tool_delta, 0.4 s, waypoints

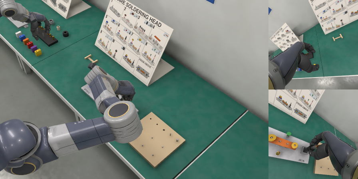R -51 1000 840, 0 100 0, 85 0 52, 18, tips 14 29 124, 24 62 126, 6 62 125, -10 43 56, -22 42 51. L -442 904 1166, 0 100 -1, -53 -1 -85, 48, tips 15 -15 124, 24 -78 125, 6 -78 125, -10 -40 66, -21 -39 60. Base. Camera 1097, 0 74 67, 100 0 0

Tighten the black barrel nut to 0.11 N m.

R500499500500500597485t503515496i498491497m500493498r500500500l501499501 L500500500500500500501t500500500i500500500m499500500r500500500l500500500 B500500500
